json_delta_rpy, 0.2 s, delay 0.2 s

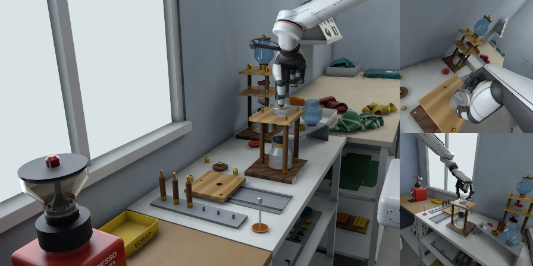R 554 -170 277, 0 0 -100, 29 -96 0, 48, tips 22 31 177, 34 100 178, 9 100 178, -14 61 79, -31 59 72. Base. Camera 121 1099 593, 50 -81 -31, -86 -51 -5

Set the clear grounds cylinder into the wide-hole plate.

{"arm": {"position": {"x": 0.0, "y": 0.2, "z": -8.3}, "grip": 0.24}}
